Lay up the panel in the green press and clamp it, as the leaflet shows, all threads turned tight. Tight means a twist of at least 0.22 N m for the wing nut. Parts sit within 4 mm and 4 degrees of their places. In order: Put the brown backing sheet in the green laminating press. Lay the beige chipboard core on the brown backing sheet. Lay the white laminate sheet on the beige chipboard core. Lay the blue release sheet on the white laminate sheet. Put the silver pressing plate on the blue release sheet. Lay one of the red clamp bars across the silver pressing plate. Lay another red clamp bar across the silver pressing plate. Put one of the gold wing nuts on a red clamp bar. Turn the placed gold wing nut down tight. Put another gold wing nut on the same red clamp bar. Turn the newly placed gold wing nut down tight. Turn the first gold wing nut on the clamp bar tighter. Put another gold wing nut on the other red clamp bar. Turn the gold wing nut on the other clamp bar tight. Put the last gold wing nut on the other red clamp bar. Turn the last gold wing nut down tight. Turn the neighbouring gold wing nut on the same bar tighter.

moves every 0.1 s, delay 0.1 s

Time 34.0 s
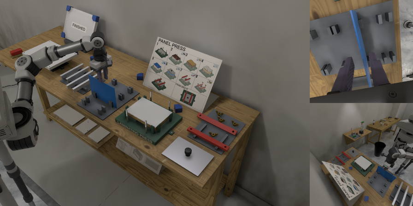C540 R429715556500600500438500421028e344682536

R497515503
R500508500
hold
hold
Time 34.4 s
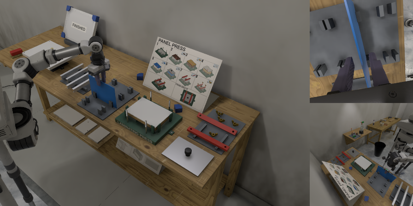C540 R427720557500600500438500421028e342684536

R500500500500500500473
hold
hold
hold
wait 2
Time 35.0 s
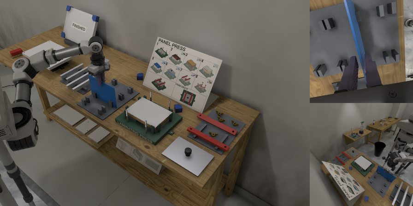C540 R427720558500600500438500421003e342684536

hold
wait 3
R500487500
R500472500
R500456500
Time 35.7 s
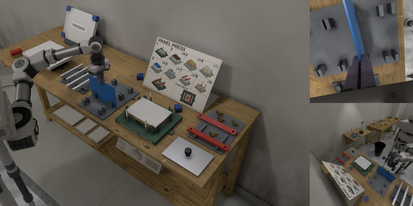C540 R427717558500600500438500421002e343681536

R500447500
R503443500
R507446499501500499500
R520456497503500498500
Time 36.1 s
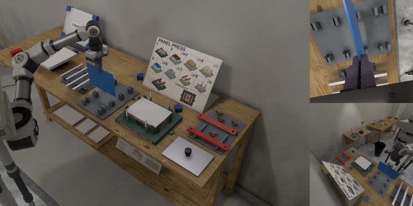C540 R428694557500600500438500421002e350670532

R535468495505500496500
R544480490508500494500
R545488485511500491500
R541497476515500488500e505498499
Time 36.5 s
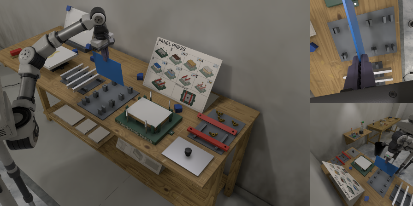C540 R443681554507599509439511422002e362664529

R537504469518500485500e498508505
R533510465520500484500e497518510
R530513464520500483500e500517510
R529517464520501483500e506519510
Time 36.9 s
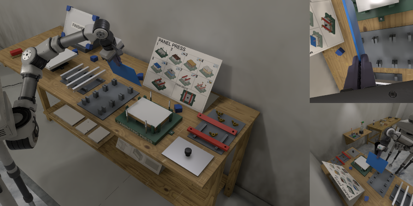C540 R459684541528589536445545430002e361669532

R528521466520501484500e512517508
R527527467519500484500e520521508
R524532468519500484500e523517506
R521537470518501485500e523510502
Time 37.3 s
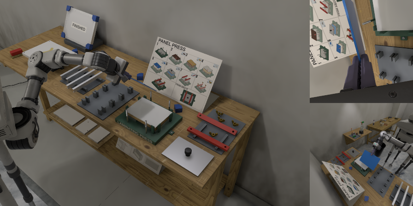C540 R471694526547565560460576448002e369677536

R517539471517501486500e527505498
R515542473517501487500e535506495
R515541476516500487500
R513535481513500489500e540504490
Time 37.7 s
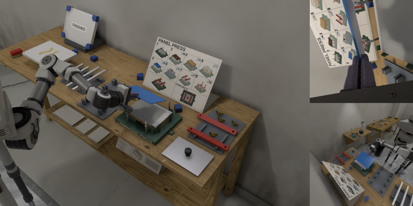C540 R479712514558536573478593472002e384680534

R509526486509500492500e532501490
R504513492505500496500e519501493
Re506500498
R500500501
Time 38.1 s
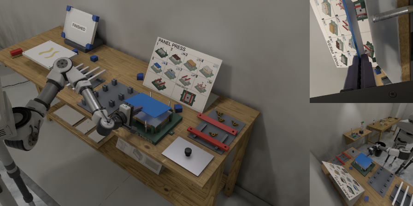C540 R482721509561521577487598483002e393680531

hold
hold
hold
R501507501502500498500
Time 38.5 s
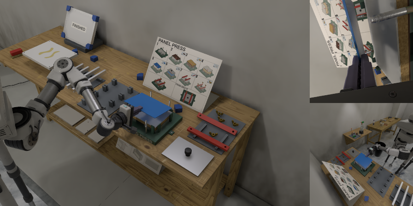C540 R482721509560521577487598483002e393680531

R501514501503500497500
R501519501503501497500
R500519501503501497500
R500515501503500497500
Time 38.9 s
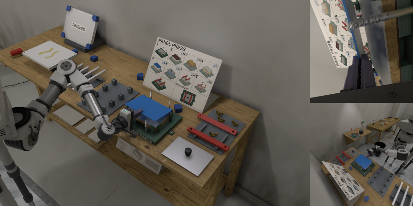C540 R483729510562515577491599487002e397684531

R501510500502500498512
R500505500
R500502500
hold
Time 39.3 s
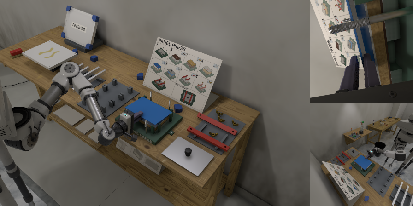C540 R483731510562512577493599489015e398686531

hold
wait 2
R500501501495500504500
R501501501490500509500
R501500501486500511500
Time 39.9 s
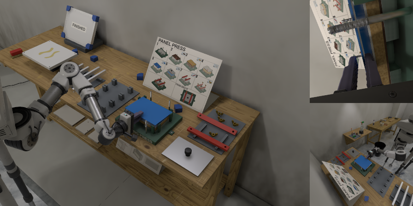C540 R483732510561519577489598484014e396686532

R500501500484500512500
R498502498485499512500
R496502495487500511500
R495503493490500508500
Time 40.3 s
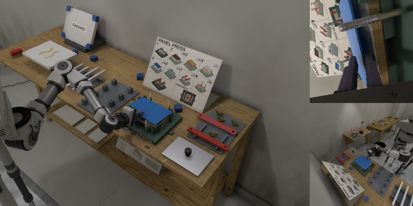C540 R483732509555546570473589463014e390686534

R494504493493500506500
R492504490494500505500
R490502487493500506500
R492489490490500509500
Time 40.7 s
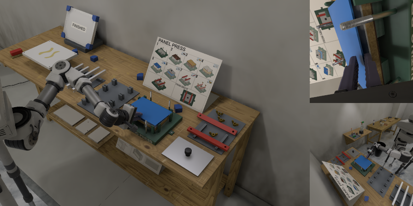C540 R479733505550560562464580452014e389686534

R495476494486499512500
R496469495483499513500
R496470490482501514538
R491478474483503516500
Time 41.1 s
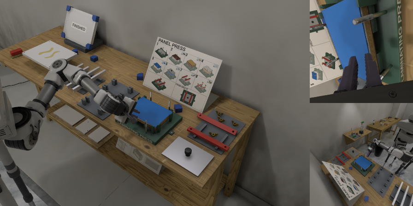C540 R477723502538579548452562437014e388683534

R485487458484504517500
R481496447486505515500
R478503442487505513500e519491488
R477507440488505512500e519490487
